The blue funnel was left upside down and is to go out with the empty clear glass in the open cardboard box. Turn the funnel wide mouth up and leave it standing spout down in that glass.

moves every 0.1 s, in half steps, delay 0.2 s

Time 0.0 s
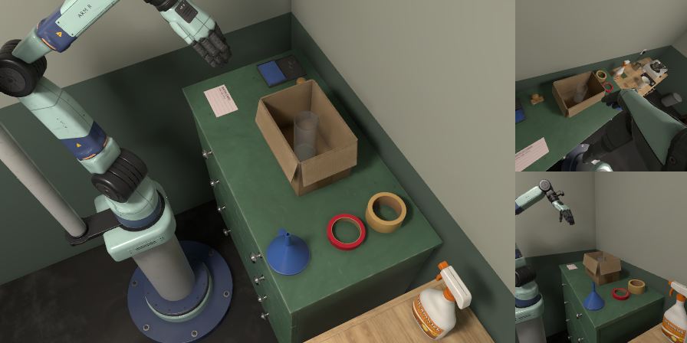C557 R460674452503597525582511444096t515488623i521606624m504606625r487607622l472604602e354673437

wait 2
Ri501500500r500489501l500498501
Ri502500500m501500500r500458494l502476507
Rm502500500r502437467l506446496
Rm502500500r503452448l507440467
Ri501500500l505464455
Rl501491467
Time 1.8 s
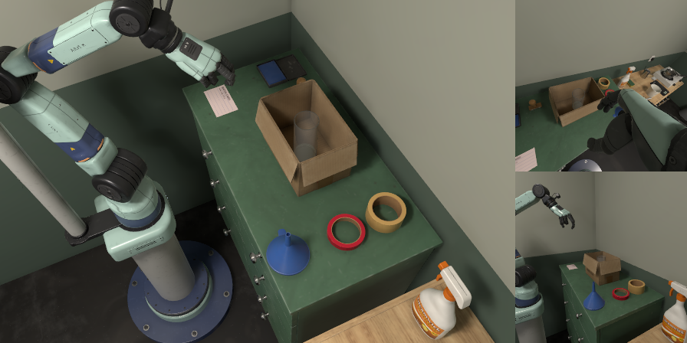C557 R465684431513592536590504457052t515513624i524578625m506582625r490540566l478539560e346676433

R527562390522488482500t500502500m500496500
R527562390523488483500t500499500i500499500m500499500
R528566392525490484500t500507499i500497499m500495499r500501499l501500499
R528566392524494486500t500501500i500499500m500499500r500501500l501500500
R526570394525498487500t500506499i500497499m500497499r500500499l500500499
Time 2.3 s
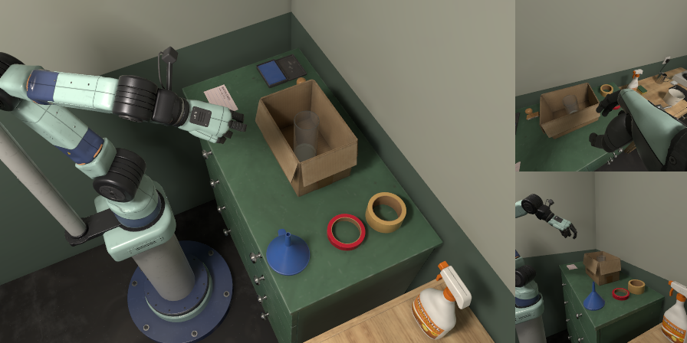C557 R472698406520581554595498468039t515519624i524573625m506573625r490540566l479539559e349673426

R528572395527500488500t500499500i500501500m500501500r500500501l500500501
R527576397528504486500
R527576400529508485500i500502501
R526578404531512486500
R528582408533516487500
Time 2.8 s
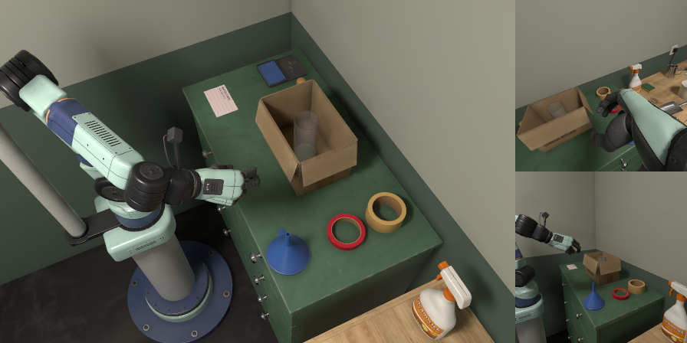C557 R478714382529565570594495466037t515521624i524573625m506573625r490540566l479539560e371666420

R524582413533520487500
R521582420531524486500e662518461
R520580432531526486500
R518576443529528485500
R517574455529530485500
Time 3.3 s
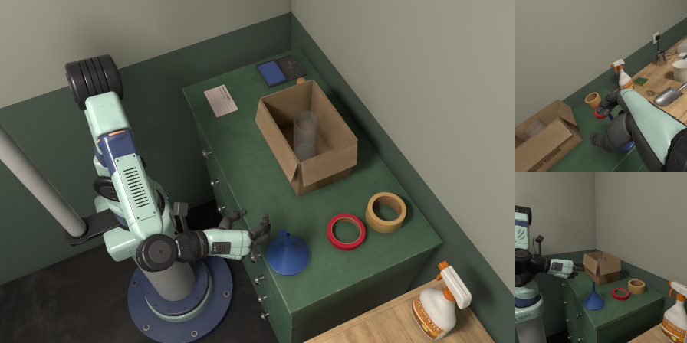C557 R485732363547542578587495450038t515520624i524573626m506573625r490540567l479539560e410667414

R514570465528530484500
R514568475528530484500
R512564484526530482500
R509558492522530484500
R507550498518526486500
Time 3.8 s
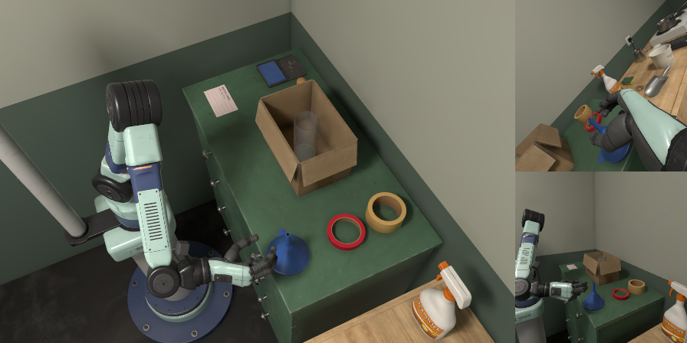C557 R489747355569517571572498431038t515520624i524573626m506573625r490540567l479539560e427674404

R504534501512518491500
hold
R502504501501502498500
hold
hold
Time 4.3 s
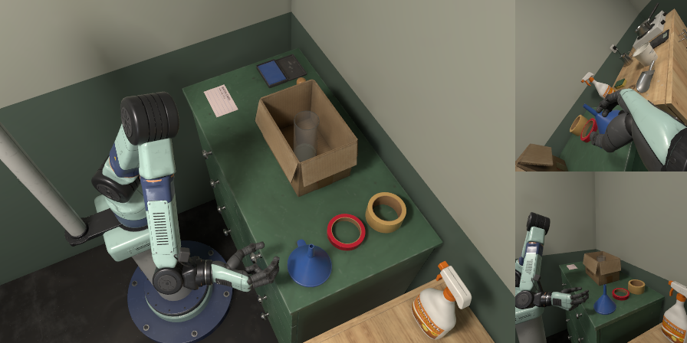C557 R490754354578506562563500422038t515520624i524573626m506573625r490540567l479539560e433678400

R501498498500502500500
R511496493500506500500
R523494487500512500500
R539492479500518500500
R550492475500520500500
R553494478500518500500
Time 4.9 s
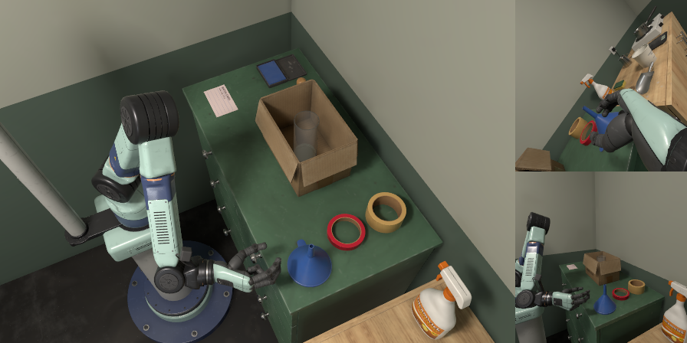C557 R493753353581506559559500419038t515520624i524573626m506573625r490540567l479539560e432677402

R546500483499512502500
R530502490
hold
R501500498500502500500
hold
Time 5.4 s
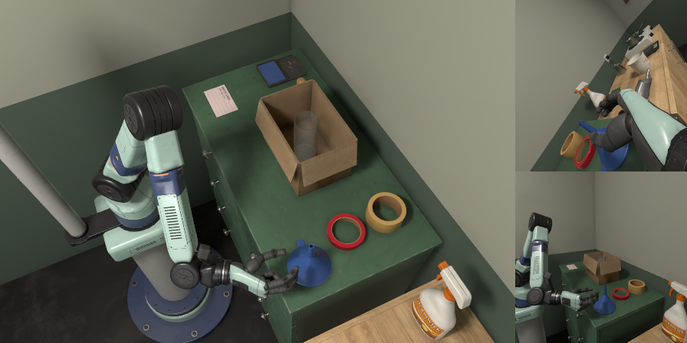C557 R503752348586507550551500414038t515520624i524573626m506573625r490540567l479539560e434678404

hold
R520506513t500505500i500495499m500496500
R539514525i500495499
R554518534t500500501i500499500m500501500
R551514529t500504500i500498500m500499500r500500499l500500499
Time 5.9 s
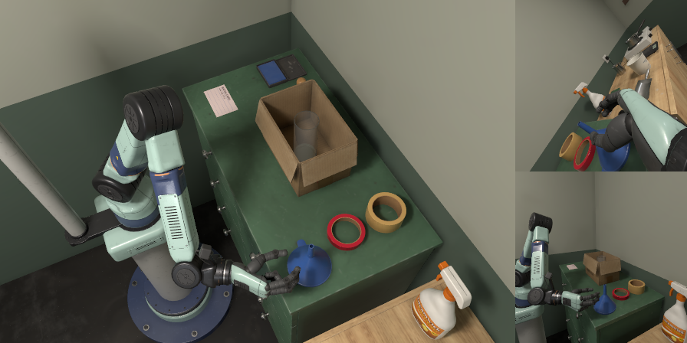C557 R505753349586507550550500413033t515523624i524571625m506571625r490540567l479539560e435678405

R543510526t500501500i500499500m500498500
R531506519t500505499
R519504512t500504500i500497500m500496500
R511502506m500496500
Rt500503500i500496500m500496500
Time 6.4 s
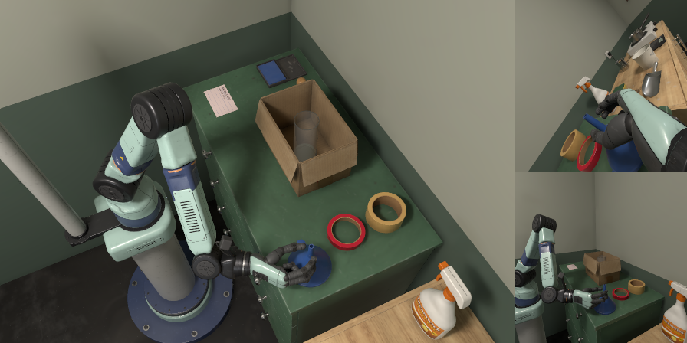C557 R515756355586507550550500413026t515527624i524568625m506568625r490540566l479539559e438680407

R502500501t500504500i500496500m500496500
Ri500496500m500496500
Rt500503500i500496500m500496500
Ri500496500m501500500
R500498500t500499500i500496500m500501500
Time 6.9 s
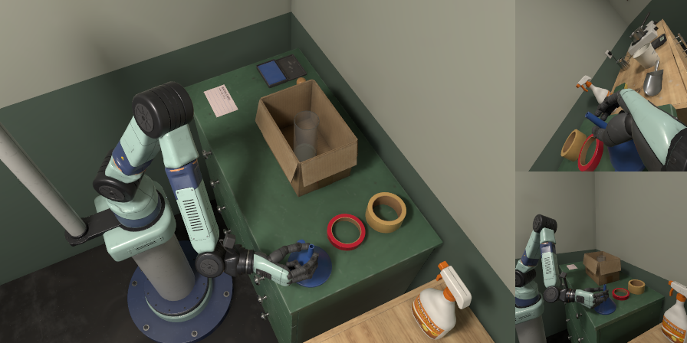C557 R516756356586507550550500413015t515532624i524562625m506562625r490540566l479539559e438680408

R500488500t500504499i500499500m500498499
R502478501499502502500t501511497i499497499m500495498r500500498l500500499
R505466504494504508500t501517494i499495497m500492497r500500497l501500497
R508462506487506513500t502517494i499493497m499492497r500500497
R512462507481510521500i499492497r500500497l501501497
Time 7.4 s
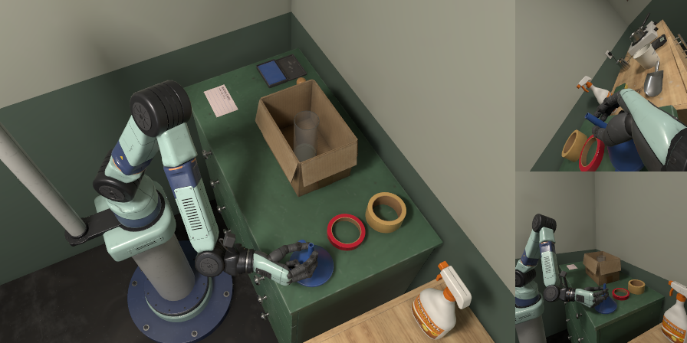C557 R516753356587507549549500413013t515533624i524561625m507561625r490540564l479539558e435677410

R515468507475512526500m499491497r500500497
R517474511472512529500r500500497l500500498
R518478509473512532500t501515495r500500497l500500498
R518482509473512532500
R518486509473512532500r499501498l500501498
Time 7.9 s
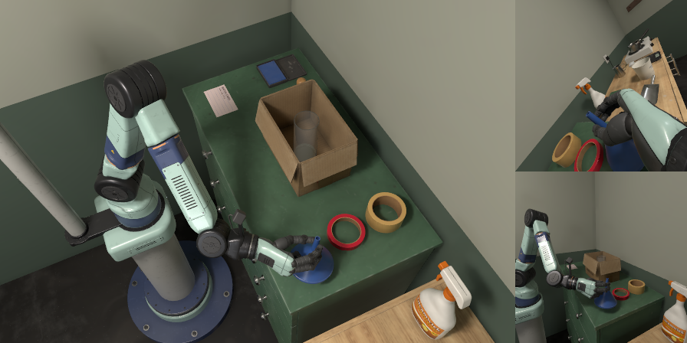C557 R519747357587531539543493410012t516534624i524561625m506561625r491540560l479540554e420670418

R519490507474510533500
R521492509476510534500
R521494506476510534500r500501499l500501499
R521498509475508536500
R521500506476508537500
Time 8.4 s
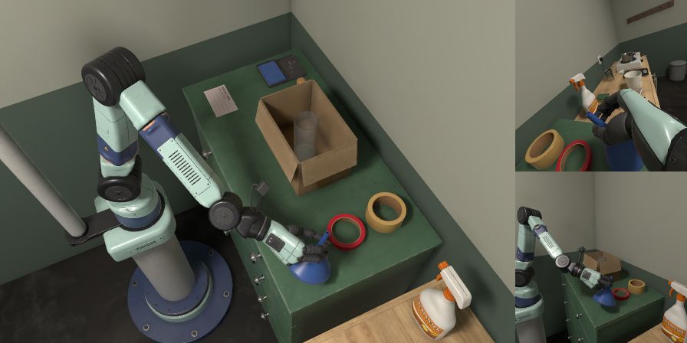C557 R523745358577560523538485409012t516534624i524561625m506561625r490541557l479541552e412667423

R522502504477508536500r500501499
R520504500477508536500
R522510502479508537500
R519514502481508538500
R520518503482508539500
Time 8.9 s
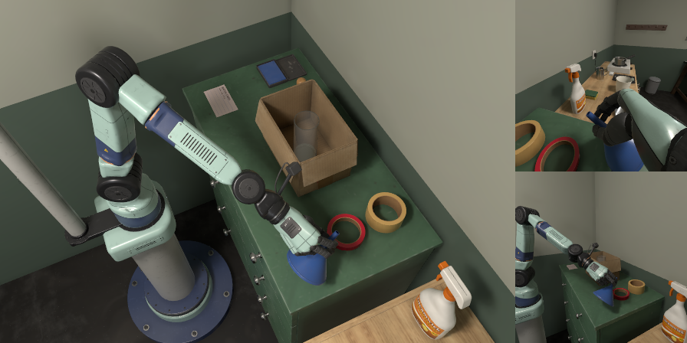C557 R527747359557582505538479410012t516534624i524561625m506561625r490542556l478542551e411667419

R519520502485508539500
R520522500485508539500
R518526499487508540500
R518528499488506541500
R518530496490506543500
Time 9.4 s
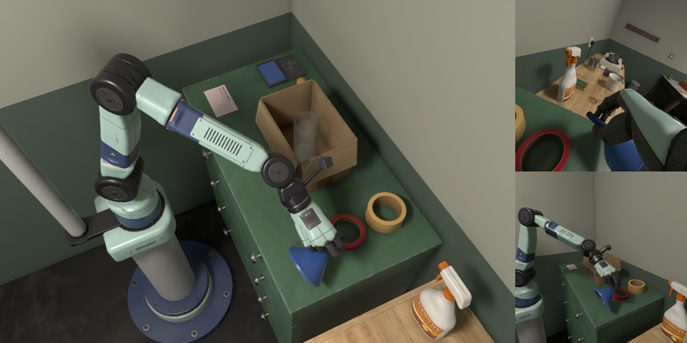C557 R531752358529595491538480410012t516534624i524561625m506561625r490542556l478542551e422671417

R516532495491508541500
R516534495493508542500
R514536495494508541500
R512536494495508542500e575548497
R511538496498508542500e575554497
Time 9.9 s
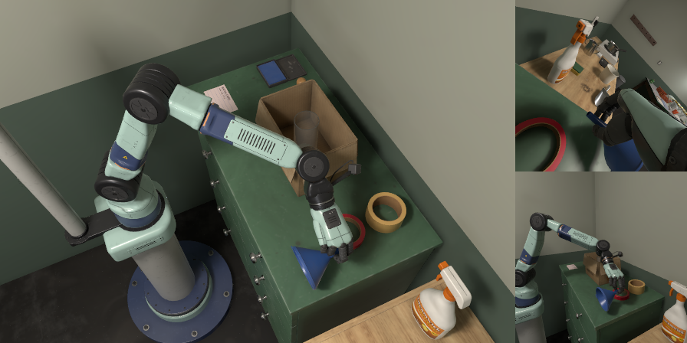C557 R533759357495598483539486409012t516534624i524561625m506561625r490542556l478542551e438679415

R511538496499508540500
R506540495500508536500
R504540495502506527500
R501538498501504518500
R500528500
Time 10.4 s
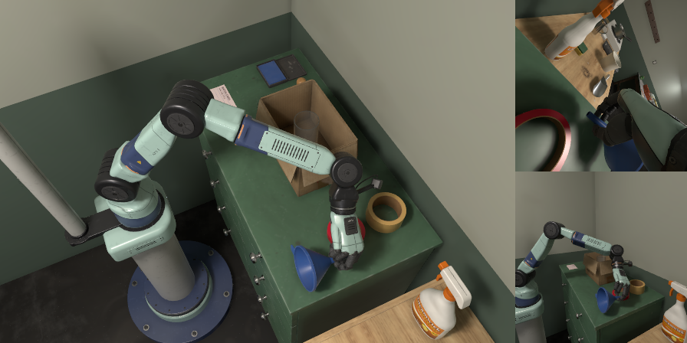C557 R534768356464592483536497407012t516534624i524561625m506561625r490542556l478542551e453691413

R502520501500500503500t500511497i499494499m500493497r500501500
R500512500t500504499i500498499m500498499r500501500
Rt500499500i500501500m500501500r500499500
R500502500t500497500i500504500m500504500r500499500
Rt500496500i500505500m500505500
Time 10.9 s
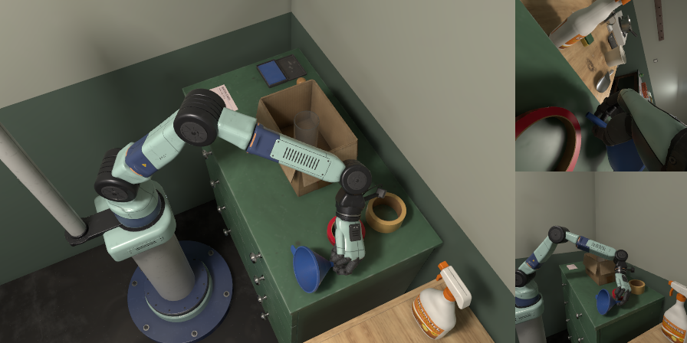C557 R534773356458590485535500406013t515533624i524561625m506561625r490543556l478542551e456693413

Rt500494500i500506500m500506500r500500503l501498502
Ri500504500r500499504l500499503
Rr500499507l500498506
hold
Rr500499504l500500503
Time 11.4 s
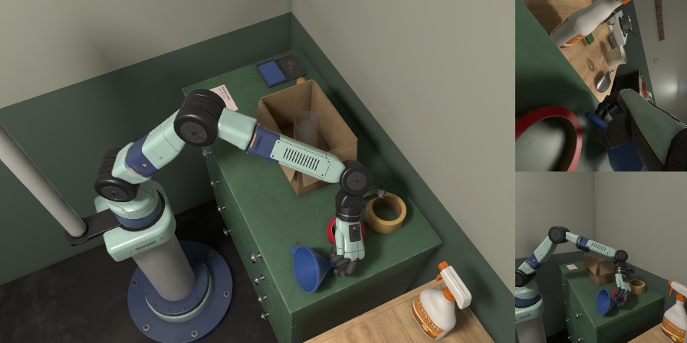C557 R534773356459590485535500406027t515526624i524568625m506568625r490541560l478540554e456693413

Rr500500502l500500502
Rr500500502
hold
Rl501500501
R500496500t500498500i500502500m500502500
R502474501500500497500
R502448504499502492500
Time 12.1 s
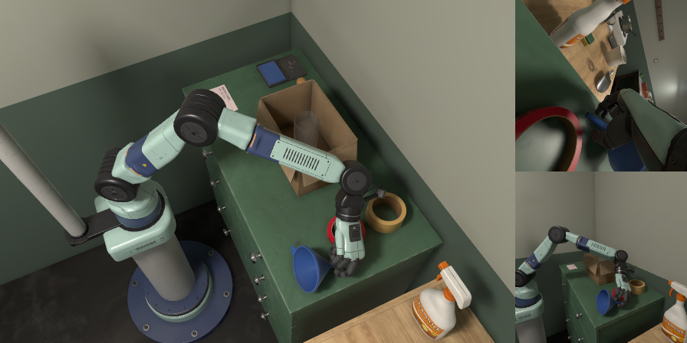C557 R534773356459590485535500406029t515525624i524569625m506569625r490540566l479539559e456693413

R499426507498508483500
R494418508500512474500
R487420507500516467500e447454517
R481428508501518463500
R474440510502520461500
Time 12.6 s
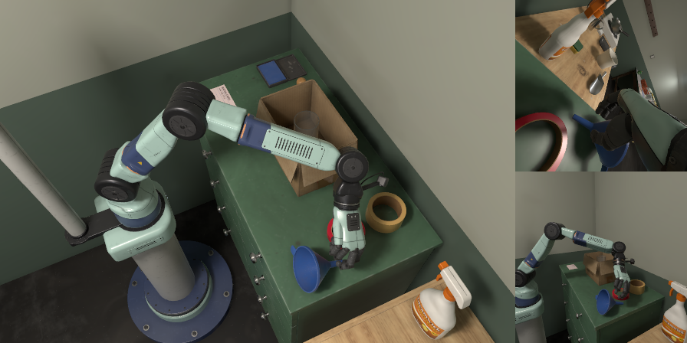C557 R534758357472595486528494404032t515524624i524570625m506571625r490540566l479539560e448686414

R468448508502520461500
R464458510502520461500
R461466508504522462500
R458476508507524462500t500505499i499498500m500497499r500500499l500500499
R457482507507524462500t500502500m500498500r499500500l500499500
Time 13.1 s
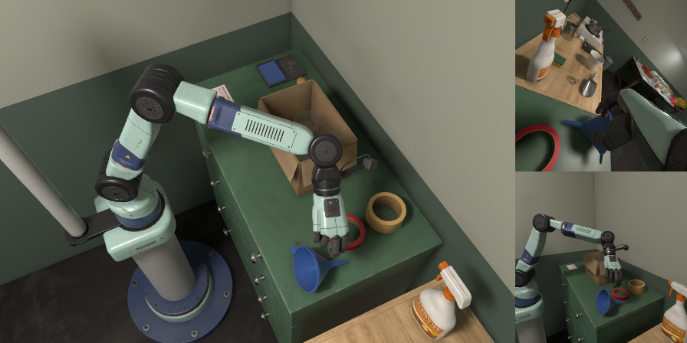C557 R528746360501599490509490401032t515524624i524570625m506571625r490540566l479539560e432675418

R457488507507524465500t500505500m500498500l500500499
R457494507507524465500t500498500i500501500m500501500r500500501l500500501
R458500505508526466500t500498500i501500500m501500500
R458504505508526466500m501500500
R460508502510528467500m500499500
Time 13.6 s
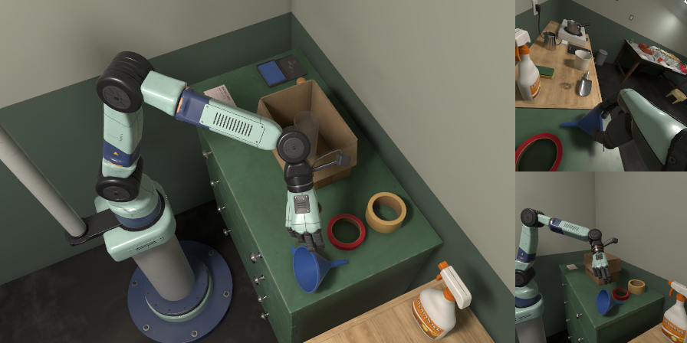C557 R519744362528596493487496401028t515526624i524569625m506569625r490540566l479539560e417669420

R462512503510528467500
R465518503510528467500
R468518503510528467500
R471520498509528469500
R476522499510528470500
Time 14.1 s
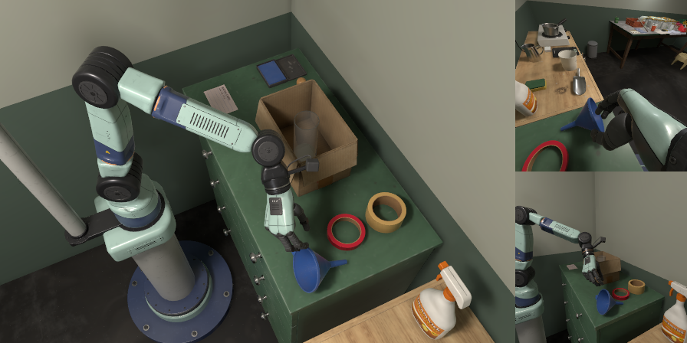C557 R511746362551585490466510406028t515525624i524568625m506568625r490540567l479539560e407666420

R481522498508524473500
R486518499507520478500
R493512499505512486500
hold
hold
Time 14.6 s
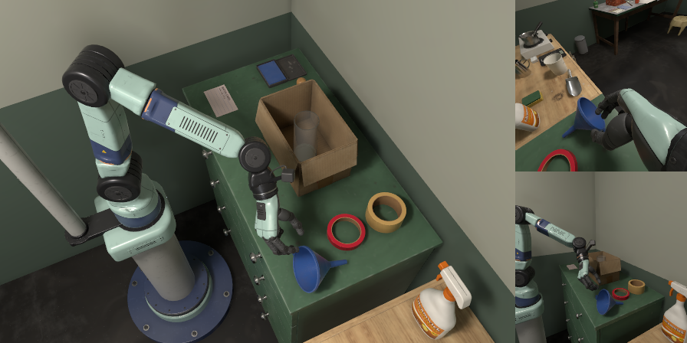C557 R507750362565574485454523415028t515525624i524568625m506568625r490540567l479539560e403666421

hold
R518522496501508498500t500504500i499496500m500496500
R535544494501514496500
R540550493500512497500t500504500i500496500
R529534495t500501500i500499500r500500499l500500499
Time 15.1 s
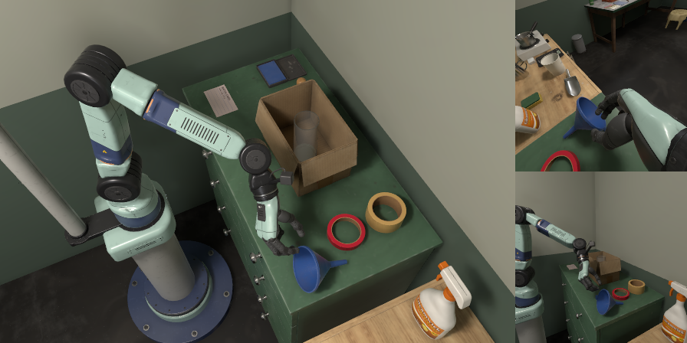C557 R511754361565574483450525417022t515528624i523565625m506565625r490540567l479539560e409667421

R515518497500502500500t500507498i500497499m500496499r500500498l500500498
R508510499t500503500i500496500m500496500r500500499l501500500
R503504500m500496501r500500501
Rt500500501i500497501m500496501r500500501l500500501
Rt500502500i500496500m500495500
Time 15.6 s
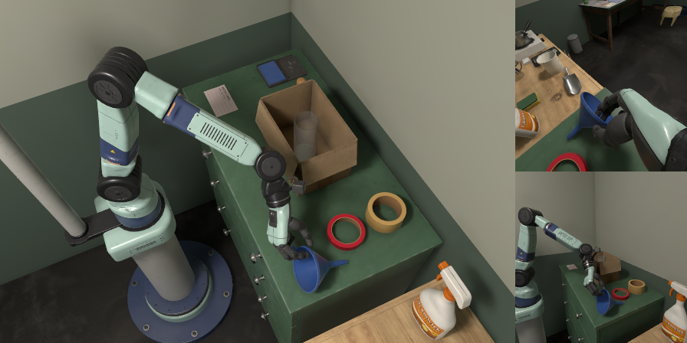C557 R515759360565573481448525419013t515532624i524561625m506560625r490540566l479539559e416669422

Rt500503501i500495500m500494500
Rt500504501i500495500m500494500
Rt500504500i500495500m500495500
Rt500506500i500495500
R500498500t500507498i499498499m500497498r500500499
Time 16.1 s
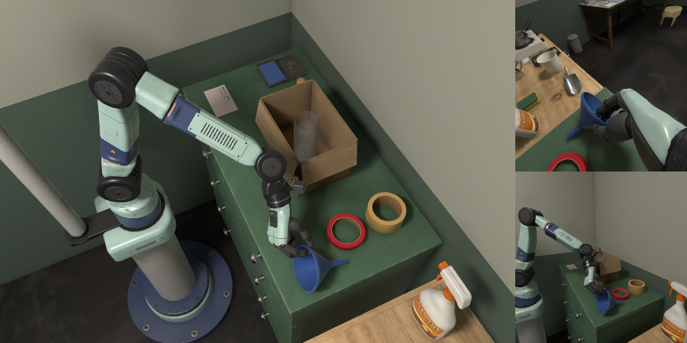C557 R515759360565573481448525419003t515535625i524554626m506553626r490540566l478539560e416669422

R500494500t501514495i498495497m499493496r500500497l501500497
R499482502500498500500t502521491i498492496m499490494
R499464504499496502500t502519492r500500497
R499440512495490504500t502519492i498490496m499489494r500500497l501500497
R498416522492482507500t501519493r500500497
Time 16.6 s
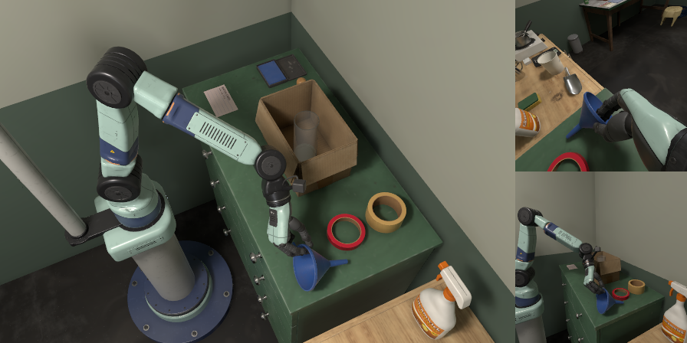C557 R514756361565573481449525418000t516539624i524553625m507552625r490540563l479539557e414668421

R494402534487474510500r500500497l500500498
R494398544485468513500r500500497l500500498
R495402552482466514500
R496408560480466513500i498492497r500501498l500501498
R495416565479466514500
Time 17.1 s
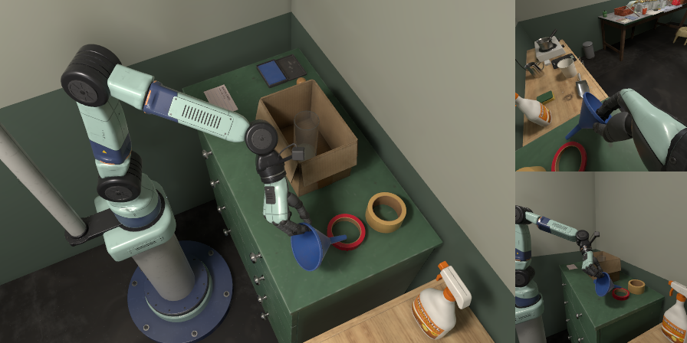C557 R513735369562577487465513407000t516538624i524552625m509551625r491540559l479539553e400665421

R497422569479466514500
R497430569479466514500i498491496r499501499l500501499
R498436574477466513500
R498442574476468514500
R500448578476468514500t501520492i498492497r500501499l500501499
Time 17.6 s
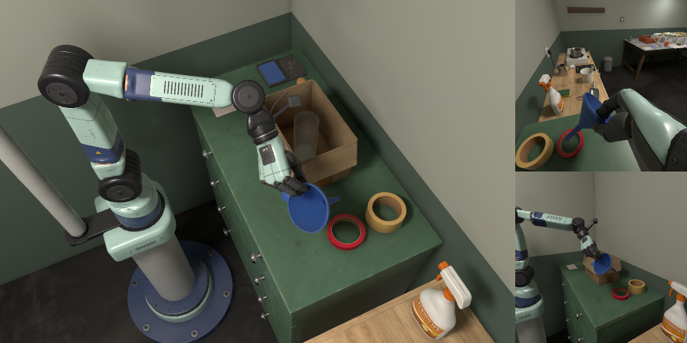C557 R512717385556582490491494401000t516538624i524552625m509551625r490541557l478541551e389664419

R499454577477468513500
R499460580476468512500
R499466580476468512500
R499470580475468513500
R499474580473468512500
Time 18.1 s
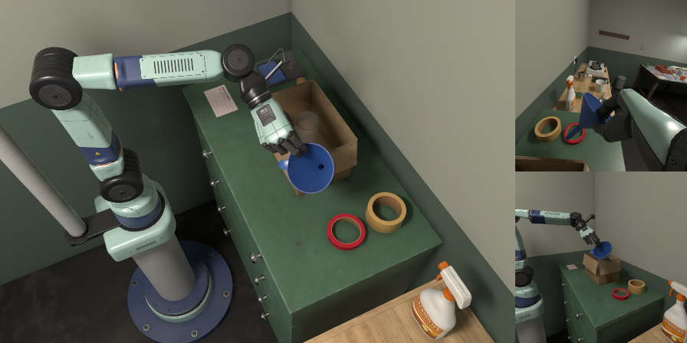C557 R512707403550586487518475405000t516538624i524552625m509551625r490542556l478542551e384664418

R499478580474468510500
R497484579474468510500
R497488579474468510500
R496492580473470509500
R496496580471470508500
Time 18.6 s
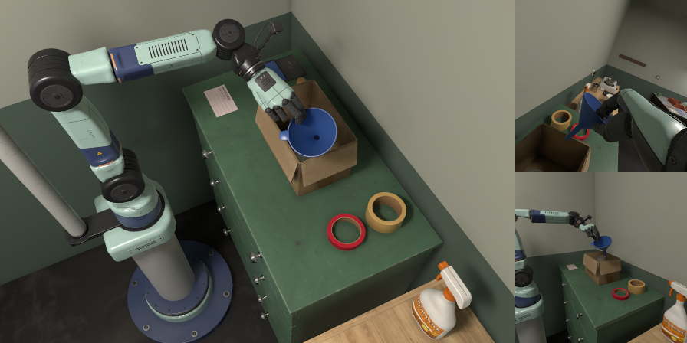C557 R511702421546587481544459420000t516538624i524552625m509551625r490542556l478542551e384664418

R494500579471470508500
R494506576471470508500
R493510575471470508500
R491514574470472507500
R490514568472474506500
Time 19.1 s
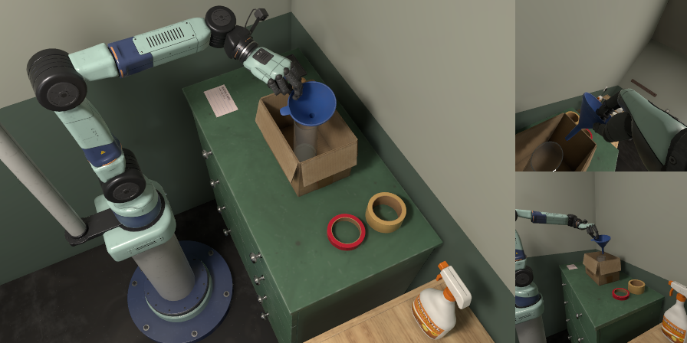C557 R510702439546584472564447444000t516538624i524552625m509551625r490542556l478542551e385664418

R492514557476478504500t502520492i498492497m496488494r500501500
R495510539483484502500
R497508520m499490495
Rt502517493i498493497m503495497
Rt501514495i498494498m503496498
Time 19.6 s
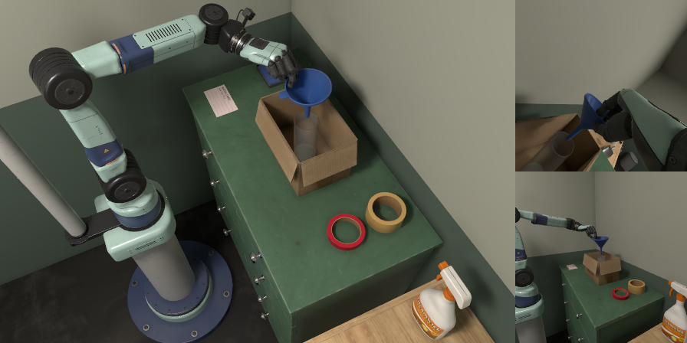C557 R509705450548580465573441465000t516538624i524553626m503550625r490543556l478542551e387664419

Rt500514495m500494497
Rt500513495m500492496
R500512500499500502500
R500532503494500501500
R501558506492500501500
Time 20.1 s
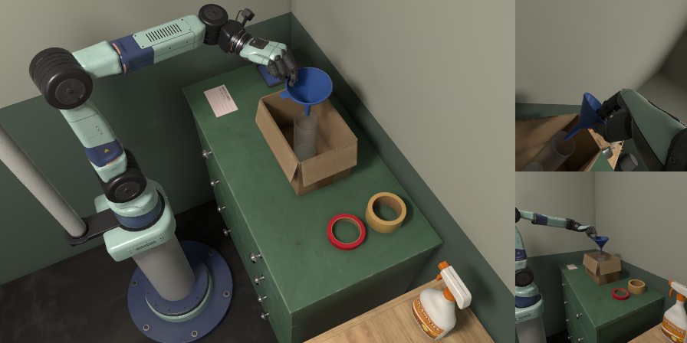C557 R509705450548580465573441465000t517538624i524553626m507551625r490543556l478542551e387664419

R501576508490500500500
R499580507492500501500
R499576504
R499562502t498514495
R500548500
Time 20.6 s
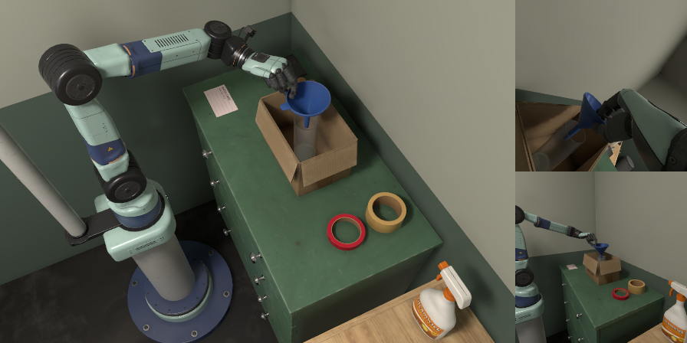C557 R509721452547578460573440469000t517538624i524553626m507551625r490543556l478542551e392664422

R500532500
R500522500
R500514500
hold
R500502500
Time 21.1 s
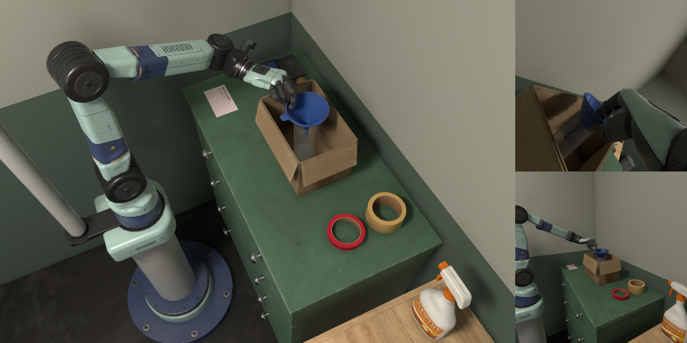C557 R509729452547578460573440469000t517538624i524553626m507551625r490543556l478542551e395665424

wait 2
Rt499507498i499497499m499496498
R499498502t500501500i500499500m500499500
R496492505t500498500i500502500m500502500
R492486507t500496500i500505500m500504500
R486474512t499490499i501512499m501514499r500499502l500499501
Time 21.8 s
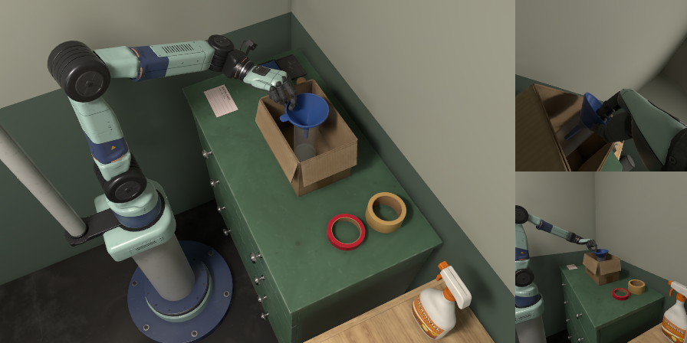C557 R508729452547578460574440469001t517537625i524553626m507552626r490543556l478542551e395665423

R479462517t499499500i500503500m500505500r500500503
R473446522t499490500i500510500m499512500r500500504l501498505
R469432527t499485500i499515500m499516500r500499503l501499504
R468420528t499487500i500515500r500499503
R469414527r500497504l500500502
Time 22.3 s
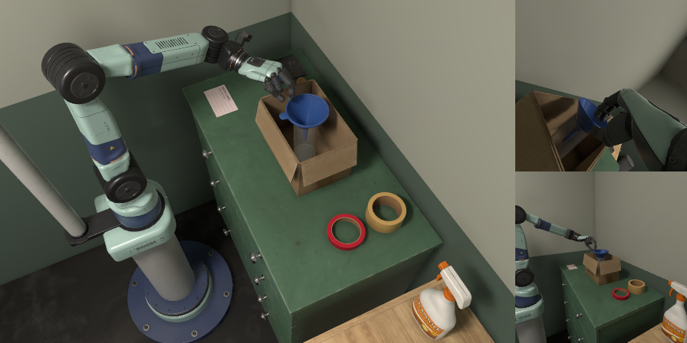C557 R504720455547578460573440469023t516527625i524565626m507565625r490543560l478540554e391664421

R473420522r500499504
R477432520r500499503l500500502
R486458512r500500502l500500502
hold
R500498500l500500501
